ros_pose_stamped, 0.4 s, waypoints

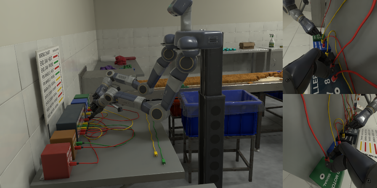R 613 -373 59, 70 -13 -70, -2 98 -20, 2, tips 16 35 124, 16 58 125, 7 45 62, -10 42 56, -22 42 51. L 607 -85 58, 71 0 -70, 0 100 0, 1, tips 17 -35 124, 17 -58 126, 7 -45 63, -11 -43 56, -22 -42 51. Base. Camera 406 1492 589, -7 -97 -25, -100 8 -5
right_pose: {position: {x: 0.6127, y: -0.3729, z: 0.0587}, orientation: {x: -0.048, y: 0.921, z: -0.090, w: 0.376}}
right_gripper: {position: 0.0017}
right_thumb: {thumb_x: 0.0162, thumb_y: 0.0349, thumb_z: 0.1238}
right_index: {index_x: 0.0158, index_y: 0.0584, index_z: 0.1249}
right_middle: {middle_x: 0.0068, middle_y: 0.0448, middle_z: 0.0624}
right_ring: {ring_x: -0.0099, ring_y: 0.0425, ring_z: 0.0559}
right_little: {little_x: -0.0216, little_y: 0.0416, little_z: 0.0510}
left_pose: {position: {x: 0.6073, y: -0.0846, z: 0.0584}, orientation: {x: -0.002, y: 0.923, z: 0.000, w: 0.385}}
left_gripper: {position: 0.0014}
left_thumb: {thumb_x: 0.0165, thumb_y: -0.0351, thumb_z: 0.1240}
left_index: {index_x: 0.0169, index_y: -0.0584, index_z: 0.1256}
left_middle: {middle_x: 0.0066, middle_y: -0.0446, middle_z: 0.0626}
left_ring: {ring_x: -0.0105, ring_y: -0.0431, ring_z: 0.0557}
left_little: {little_x: -0.0221, little_y: -0.0420, little_z: 0.0511}
base: {forward: 0.0000, left: 0.0000, turn_left: 0.000}

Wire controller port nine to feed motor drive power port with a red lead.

right_pose: {position: {x: 0.6213, y: -0.3726, z: 0.0594}, orientation: {x: -0.048, y: 0.920, z: -0.091, w: 0.378}}
right_gripper: {position: 0.0000}
right_thumb: {thumb_x: 0.0170, thumb_y: 0.0484, thumb_z: 0.1197}
right_index: {index_x: 0.0177, index_y: 0.0451, index_z: 0.1199}
right_middle: {middle_x: 0.0068, middle_y: 0.0448, middle_z: 0.0623}
right_ring: {ring_x: -0.0101, ring_y: 0.0420, ring_z: 0.0564}
right_little: {little_x: -0.0212, little_y: 0.0416, little_z: 0.0510}
left_pose: {position: {x: 0.6165, y: -0.0833, z: 0.0590}, orientation: {x: -0.003, y: 0.923, z: 0.000, w: 0.386}}
left_gripper: {position: 0.0000}
left_thumb: {thumb_x: 0.0179, thumb_y: -0.0509, thumb_z: 0.1183}
left_index: {index_x: 0.0188, index_y: -0.0428, index_z: 0.1197}
left_middle: {middle_x: 0.0066, middle_y: -0.0446, middle_z: 0.0625}
left_ring: {ring_x: -0.0103, ring_y: -0.0426, ring_z: 0.0559}
left_little: {little_x: -0.0217, little_y: -0.0420, little_z: 0.0511}
base: {forward: -0.0003, left: 0.0000, turn_left: -0.001}
